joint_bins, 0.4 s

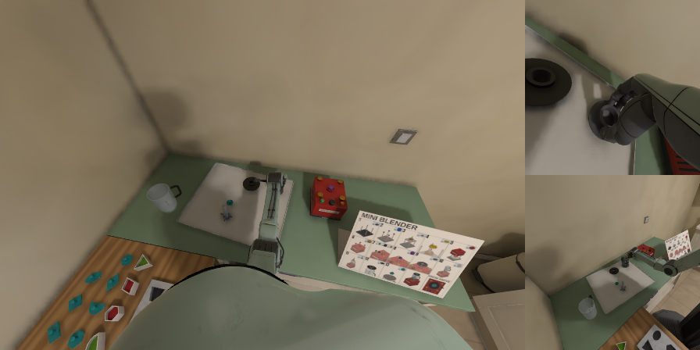R joints 37 25 69 -8 -58 13, 615 -413 36, 0 0 -100, 67 -75 0, 48, tips 20 22 149, 31 90 150, 8 90 150, -13 49 73. Torso joints 766. Base. Head -29 49. Camera 99 -38 893, 57 -31 -76, -48 -88 0

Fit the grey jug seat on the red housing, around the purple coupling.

128 128 138 129 118 126 74 128 131 127 128 127 128 128 126 128 128 129 126 128 128 128 128 128 128
